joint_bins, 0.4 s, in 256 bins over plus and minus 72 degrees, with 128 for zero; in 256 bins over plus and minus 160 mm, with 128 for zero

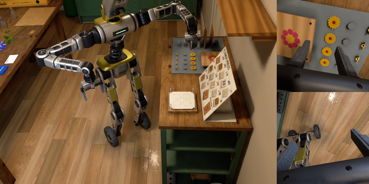R joints 92 89 -100 131 -95 84 -137, 300 -340 124, 0 0 -100, 0 -100 0, 110. L joints 119 95 -115 118 80 -89 -21, 352 452 172, 16 12 -98, -67 -72 -20, 52. Torso joints 462. Base. Camera 1561 -718 1253, -65 36 -67, 54 84 -8

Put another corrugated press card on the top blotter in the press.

128 128 128 128 128 128 128 255 136 134 130 95 138 111 94 120 128 128 128 128
